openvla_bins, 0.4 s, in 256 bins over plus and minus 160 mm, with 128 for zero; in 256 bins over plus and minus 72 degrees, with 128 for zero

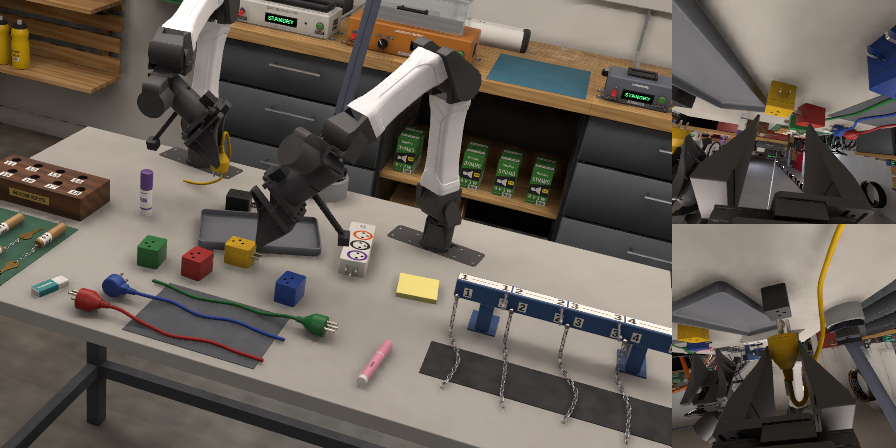R -247 -133 1795, 69 69 22, 14 -43 89, 35. L -128 21 1599, -78 48 41, -22 41 -89, 58. Camera 819, 13 -89 -45

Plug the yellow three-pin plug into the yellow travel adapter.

128 128 128 128 128 128 84 130 142 134 128 133 133 199
